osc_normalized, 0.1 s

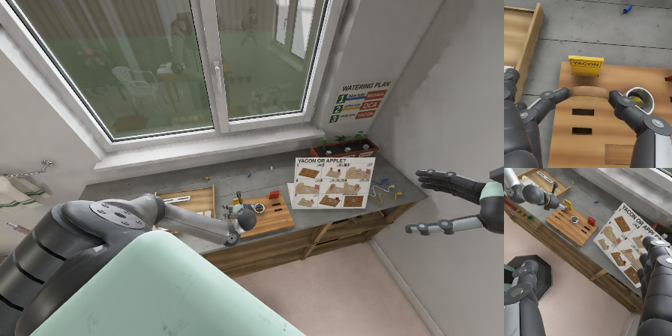R 514 -186 1295, 21 72 -66, 98 -10 19, 126, tips 0 -75 145, 23 74 147, 0 74 147, -23 74 147. L 477 324 881, 49 48 -73, 70 -71 0, 47, tips 0 34 145, 23 -86 140, 0 -30 146, -23 -87 140. Base. Head 31 46. Camera 124 42 1636, 59 36 -72, 52 -85 0

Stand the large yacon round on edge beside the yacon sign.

[0.000, 0.000, 0.000, 0.000, 0.000, 0.000, -1.00, 0.000, 0.000, 0.000, 0.000, 0.000, 0.000, 0.000, 0.000, 0.000, 0.000, 0.000, 0.000, 0.021, 0.029, -0.077, -0.015, -0.002, 0.002, 0.49, 0.000, 0.000, 0.000, 0.000, 0.000, 0.000, 0.000, 0.000, 0.000, 0.000, 0.000, 0.000, 0.000, 0.000, 0.000, 0.000, 0.000]
